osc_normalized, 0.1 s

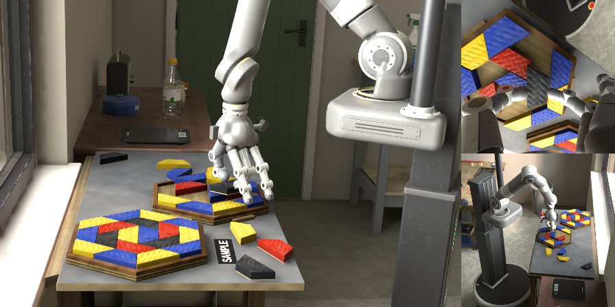R 350 275 909, 1 0 -100, -84 54 -1, 33, tips 0 -30 158, 30 113 165, 0 27 160, -30 114 166. Base. Camera -270 1809 1465, 36 -89 -28, -92 -39 5

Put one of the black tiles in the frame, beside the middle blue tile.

[-0.006, 0.003, -0.001, 0.000, 0.000, 0.000, 0.76, 0.000, 0.000, 0.000, 0.000, 0.000, 0.000, 0.000, 0.000, 0.000, 0.000, 0.000, 0.000, 0.000, 0.000, 0.000]
